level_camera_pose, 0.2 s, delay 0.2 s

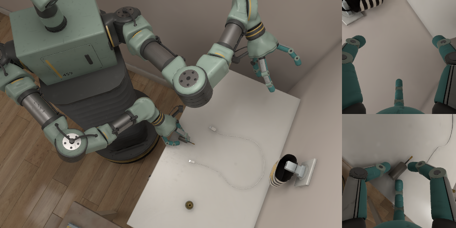R 31 1087 263, 60 75 -29, -4 -33 -94, 39, tips 0 -28 147, 24 14 147, -24 14 147. L 329 781 400, 54 63 -57, -44 78 45, 134, tips 0 75 147, 65 -38 146, -65 -37 147. Camera 1111, -1 95 32, 100 1 0
R508772316560575471496467406039t500500500i500500500m500500500 L582695350554563443456578545134t500500500i500500500m500500500

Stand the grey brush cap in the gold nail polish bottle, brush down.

R508772316560575471496467406019t500508500i493496500m507496500 Lm501500500
